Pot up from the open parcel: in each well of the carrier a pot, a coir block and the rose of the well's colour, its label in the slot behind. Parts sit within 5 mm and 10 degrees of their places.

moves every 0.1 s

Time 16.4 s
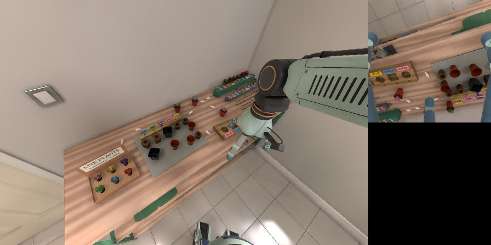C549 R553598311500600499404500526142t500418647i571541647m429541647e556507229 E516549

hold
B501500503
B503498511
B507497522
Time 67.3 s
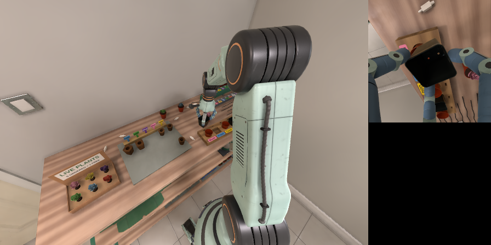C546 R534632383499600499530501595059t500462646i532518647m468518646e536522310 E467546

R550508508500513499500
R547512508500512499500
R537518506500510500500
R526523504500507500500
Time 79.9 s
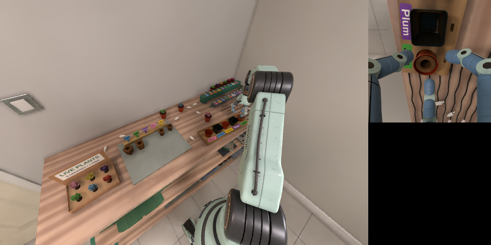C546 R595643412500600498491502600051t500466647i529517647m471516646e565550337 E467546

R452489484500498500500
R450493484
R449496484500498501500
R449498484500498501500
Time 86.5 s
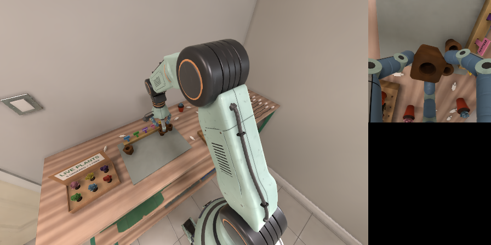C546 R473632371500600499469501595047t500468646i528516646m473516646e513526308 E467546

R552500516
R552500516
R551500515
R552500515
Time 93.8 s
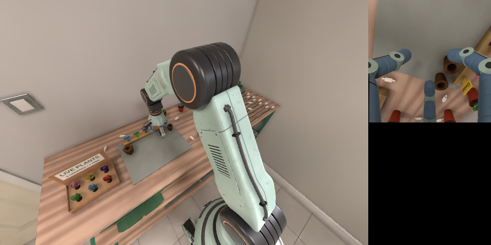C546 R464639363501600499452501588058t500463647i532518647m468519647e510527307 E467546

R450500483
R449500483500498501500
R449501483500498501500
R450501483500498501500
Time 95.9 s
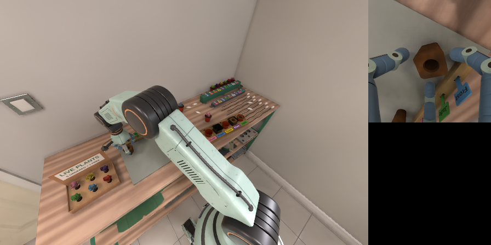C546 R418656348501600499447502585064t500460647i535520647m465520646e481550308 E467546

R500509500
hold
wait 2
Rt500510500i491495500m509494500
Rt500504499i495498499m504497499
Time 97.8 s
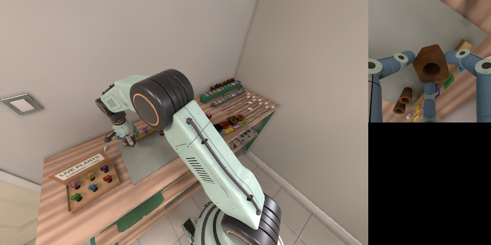C546 R429639351501600499440501580047t500468647i527516646m472516646e490539305 E467546

R545477513500494500500
R548484514500493499500
R549490514500493499500
R550494514500493500500
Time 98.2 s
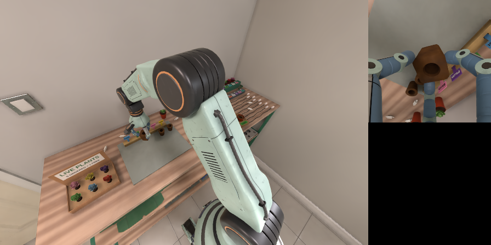C546 R449632357500600500432500574047t500468647i527516646m472516646e503529304 E467546

R550497514500492500500
R550499514500492499500
R550500514500492499500
R550500514500492499500
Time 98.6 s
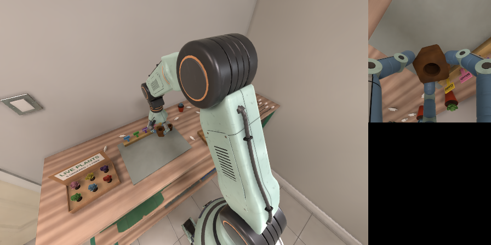C546 R469632362500600499425500566047t500468647i527516646m472516646e514523303 E467546

R551500514500492499500
R550500514500492499500
R551500515500492499500
R550499514500492499500
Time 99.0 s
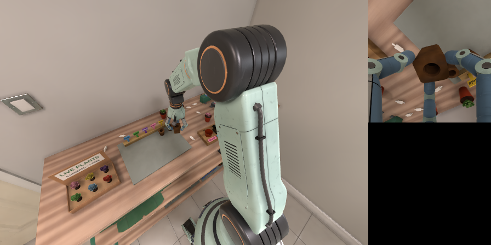C546 R494632369500600499416500555047t500468647i527516646m472516646e522521303 E467546

R550500514500492499500
R550500514500492499500
R550500514500492499500
R551500514500492499500
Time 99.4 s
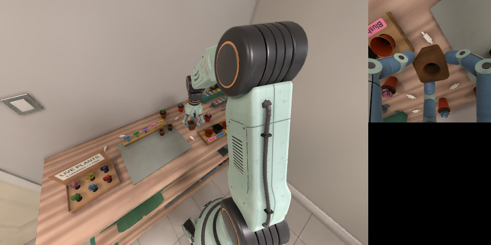C546 R516632376500600499410500544047t500468647i527516646m472516646e530520305 E467546

R549500514500493499500
R549500514500494499500
R550501514500493500500
R550501514501494500500
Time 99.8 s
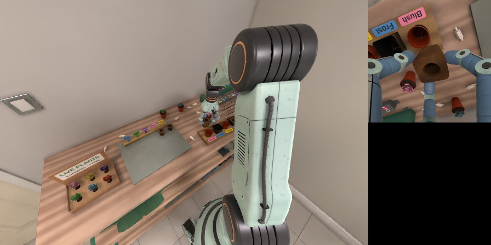C546 R538632382499600498406500534047t500468647i527516646m472516646e537521309 E467546

R549501514501495499500
R545502513500495499500
R538504511500496499500
R527507507500498499500t500505498i497497499m505496498
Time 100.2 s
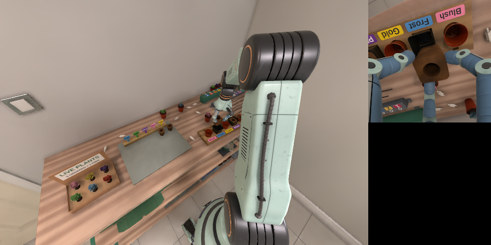C546 R556633387499600499404500528047t500468647i527516646m472516646e543524314 E467546

R514511504500499499500
R505511501
hold
hold
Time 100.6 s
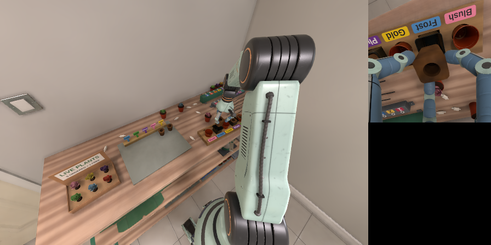C546 R558637388500600499404500528047t500468646i528515646m472516646e545526317 E467546

hold
R499507501
R498514501501501500500
R498519501
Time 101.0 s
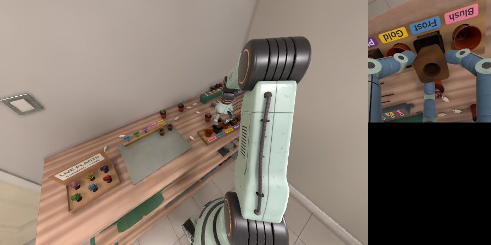C546 R558641388500600499404500529047t500468646i528515646m472516646e545527318 E467546

R499520501
R499520500500501500500
R500519500
R500515500
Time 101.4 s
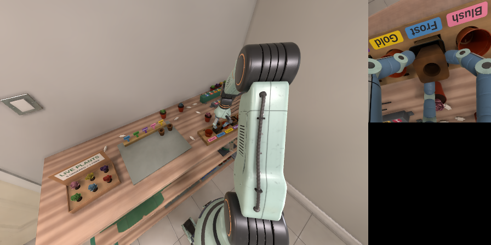C546 R557648388500600499404500530047t500468646i528515646m472516646e545530322 E467546

R500511500
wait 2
R500500500
hold
Rt500503499i497499499m503497499
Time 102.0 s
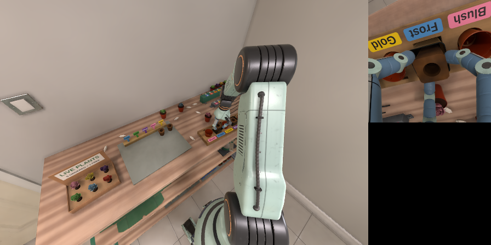C546 R557651388500600499404500530048t500468646i528516646m472516646e546531324 E467546

Rt500501500i499499500m501499500
Rt500499500i501500500m499501500
Rt500497500i503501500m497502500
Rt500497500i503502500m497502500
hold
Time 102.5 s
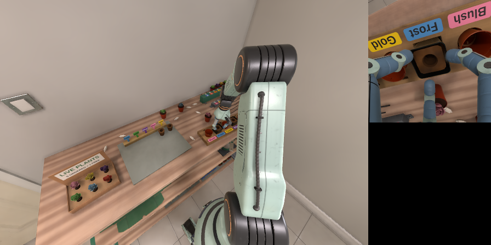C546 R557651388500600499404500530054t500465646i530517646m469518646e546531324 E467546

Rt500498500
Ri501501500
R499499500i501501500m499501500
R496491499t500499500
R491484499500501500500
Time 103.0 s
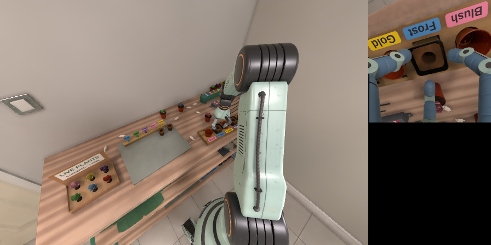C546 R556649388500600499405500530057t500463646i532518646m468519646e545530323 E467546

R480481499500503500500
R469483499500504500500
R459488499500506500500
R452492498500507501500
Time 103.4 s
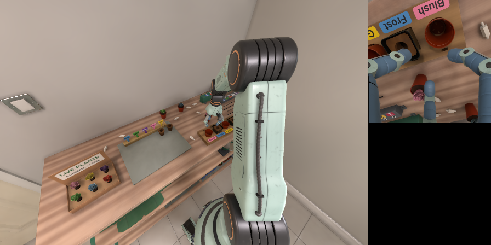C546 R542643388500600500407501537058t500463646i532518646m468519646e540527318 E467546

R450494498500507501500
R449496498500508500500
R449498499500509500500
R449499499500509501500
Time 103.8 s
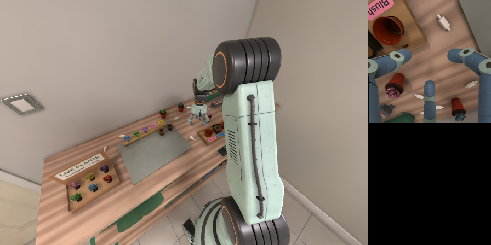C546 R519641387501600500413501548058t500463646i532518646m468519646e531527317 E467546

R450500498500508501500
R450500498500508501500
R449500498500509501500
R448500498499509501500
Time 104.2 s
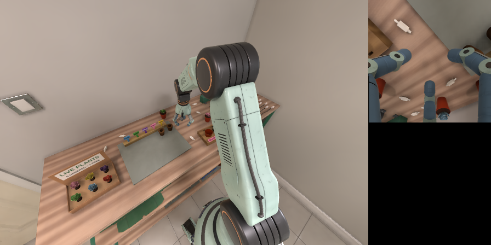C546 R500641386501600500419501558058t500463646i532518646m468519646e522529317 E467546

R448500498499508501500
R450500499500507500500
R452501498500507500500
R453502498500506501500
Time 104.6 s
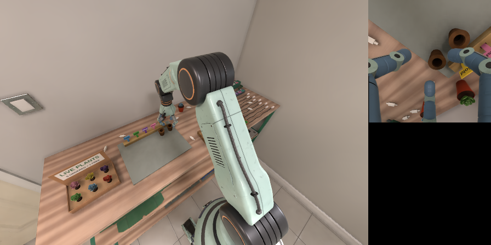C546 R478641385501600499426502567058t500463646i532518646m468519646e513534319 E467546

R458502499500505501500
R466504499500504501500
R480509499
R492512500
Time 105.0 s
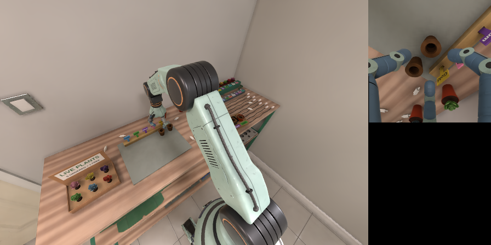C546 R463643384501600499430502571058t500463646i532518646m468519646e506540320 E467546

R498508500
hold
R500500500
hold
R500501500m501499500
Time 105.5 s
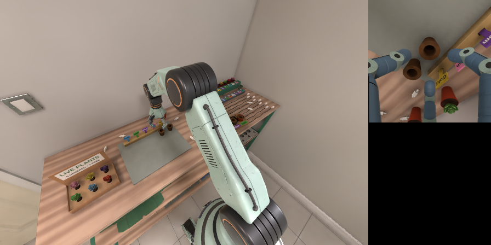C546 R462645384500600499430501571058t500463646i532518646m468519646e505541321 E467546

R500509500t500504499i495497499m505497499
R500518500t500499500i500500501m500499500
R500525500t500503499i496498499m504498499
R500527501t500499501i501501501m499501501
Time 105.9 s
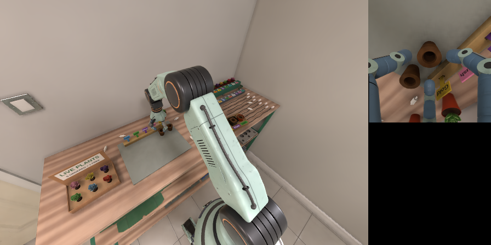C546 R462654384500600499430501571053t500465646i529517646m471517646e504543323 E467546

R500524500t500500501i501501500
R500517500
R500509500
Rm499500500
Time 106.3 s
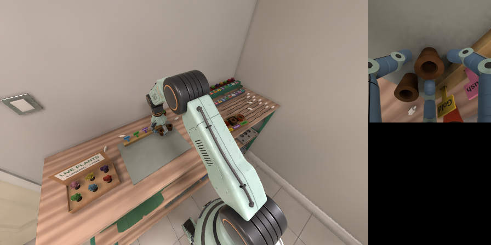C546 R462660384500600499430501571055t500464647i531518647m470518647e502547325 E467546

hold
hold
Rt500511500i490494500m509495500
Rt500504499i497498499m504498499
Rt500506498i493496498m508495497
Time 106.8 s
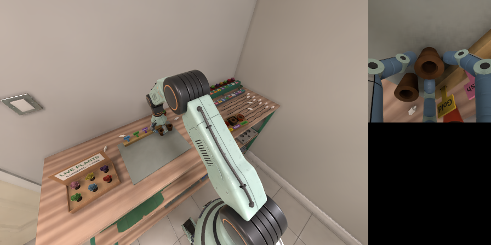C546 R462660384500600499430501571044t500470646i526515646m474515647e502547325 E467546

Rt500505500i496498500m505497500
Rt500504501i497498501m503498501
Rt500499501i501500501m499501501
Rt500501498i496498498m504498498
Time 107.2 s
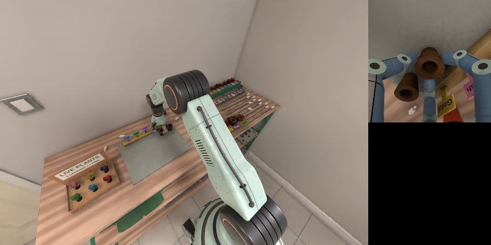C546 R462660384500600499430501571040t500472647i525514647m476514647e502547325 E467546

Rt500502498i495497497m505497497
R500495500t500505498i494497498m506497498
R501485500500499500500t500505499i495497499
R504474500500497500500m506497499
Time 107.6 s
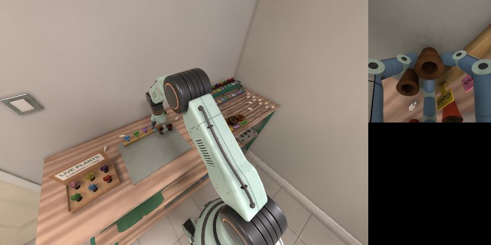C546 R463657384500600499429501571037t500473646i523514646m477513646e503546324 E467546

R510467501500495500500
R519464502500494500500i494496498
R531465503500492500500m506497498
R540471504500490500500
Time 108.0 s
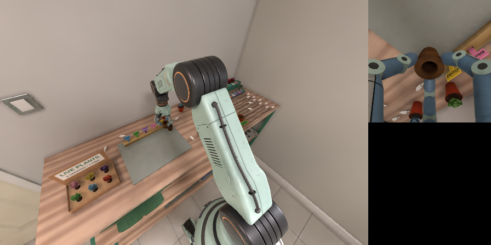C546 R473640385500600499422500562037t500473646i523513646m477513646e510537320 E467546

R545478506500490499500
R549485506500489499500
R551490506499488499500
R552494506499488500500
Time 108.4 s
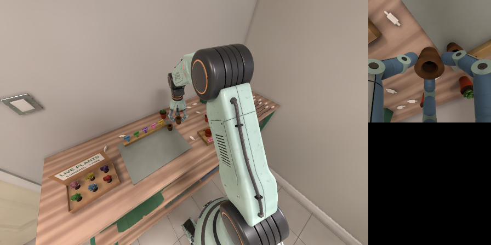C546 R494634388500600499412500548037t500473646i523513646m477513646e520530317 E467546

R551497506500488500500
R552499506500488499500
R552500505500487499500
R552500506500487499500
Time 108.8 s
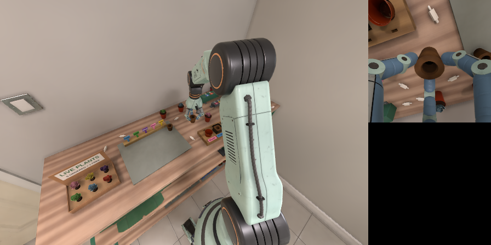C546 R514634390499600499405500533037t500473646i523513646m477513646e529527317 E467546

R552500506500488499500
R552500506500488499500
R552500506500488500500
R551500506500489500500
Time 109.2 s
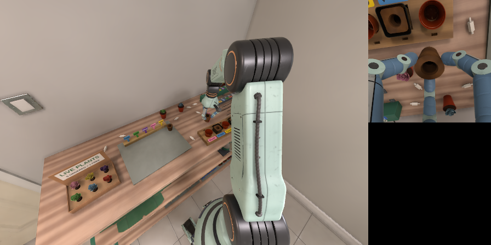C546 R540634394499600498401499513037t500473646i523513646m477513646e538527318 E467546

R551501506501489499500
R551501506501490499500
R550501506500491499500
R546502505500492499500
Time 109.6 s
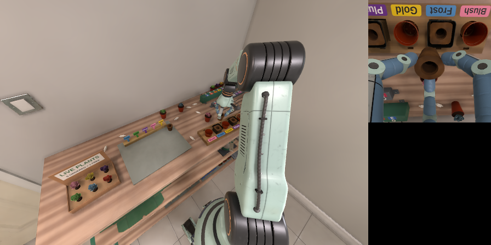C546 R562634396499600499400499498037t500473646i523513646m477513646e546529321 E467546

R540503504500494499500
R529506503500496500500
R516511502500498500500
R507512501
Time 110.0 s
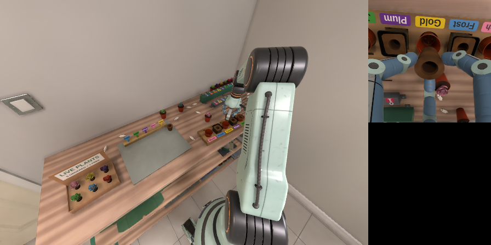C546 R573638397499600499400499493037t500473646i523513646m477513646e552532324 E467546

hold
hold
R499500500
hold
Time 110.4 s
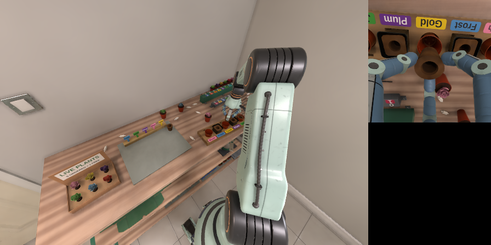C546 R573639398499600499400499493037t500473646i523513646m477513646e553533325 E467546

R500504500
R500510500
R499516501501500501500
R499520501
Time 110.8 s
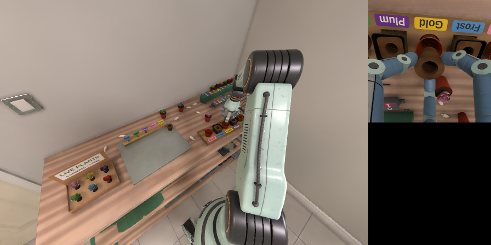C546 R573644398499600500400499493037t500473646i523513646m477513646e553534326 E467546

R500520500
R500519500
R500516500
R500513500
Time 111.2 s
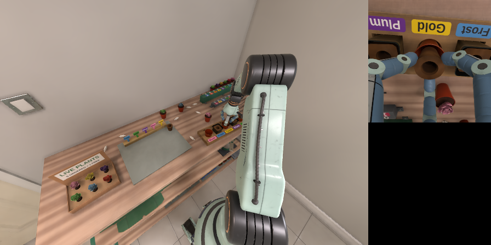C546 R573652398499600500400498493037t500473646i523513646m477513646e554537329 E467546

R501508500
hold
R500501500
hold
R500500500
Rt500502500i497498499m503498499
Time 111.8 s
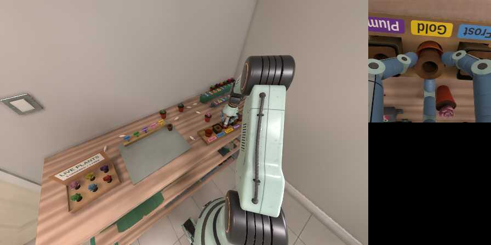C546 R573653398499600500400499493037t500473646i523513646m477513646e554538330 E467546

Rt500499500i499500500m501500500
Rt500498500i502501500m498501500
Rt500496500i504502500m496502500
Rt500496500i504502500m496502500
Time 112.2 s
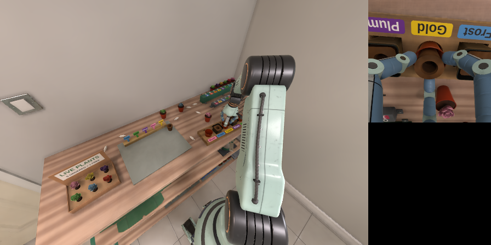C546 R573653398499600500400499493042t500470646i525514646m476514647e554538330 E467546

Ri503502500m496503500
hold
Ri501501500
R498495500
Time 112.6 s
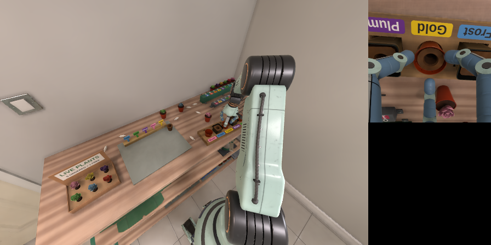C546 R573653398499600500400499493049t500467646i528516646m472516647e554538330 E467546

R495486500500501500500
R487480499500502500500
R475479499500503500500
R463483499500505500500
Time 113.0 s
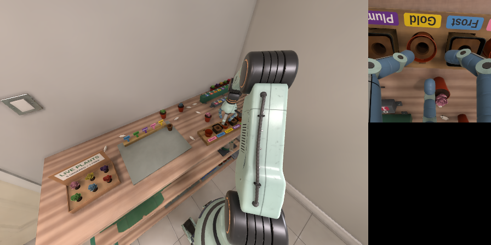C546 R567646398499600500400499496049t500467646i528516646m472517647e550534327 E467546

R454488499499507500500
R449491499499508500500
R448494499500508500500
R448496499500508501500
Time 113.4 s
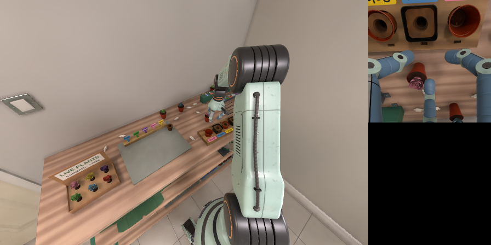C546 R549642397500600499400500505049t500467646i528516646m472517647e541531323 E467546

R448498499500509501500
R449499500500509500500
R448499500500509500500
R448500499499509501500
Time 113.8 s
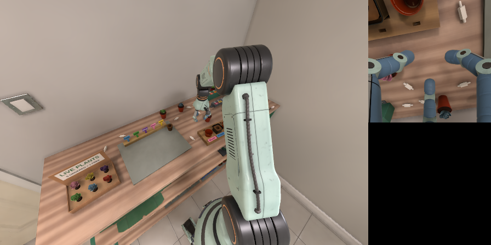C546 R526641397500600500402500519049t500467646i528516646m472517647e532532323 E467546

R447500498499509501500
R448501499500509500500
R448501499500508500500
R449500499500507501500
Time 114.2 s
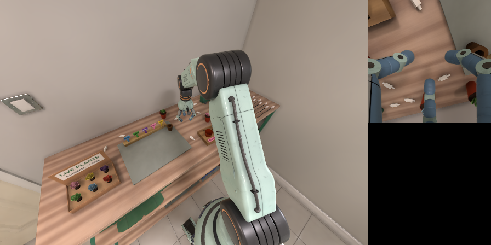C546 R500641396501600499406501533049t500467646i528516646m472517647e522535324 E467546

R450501499500507501500
R454502499500506500500
R460503499500505500500
R472505500500503501500
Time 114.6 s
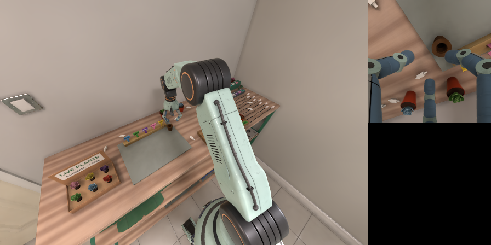C546 R482641395501600499409501541049t500467646i528516646m472517647e513540325 E467546

R485511500
R494511500
R498506500500501500500
R500501500
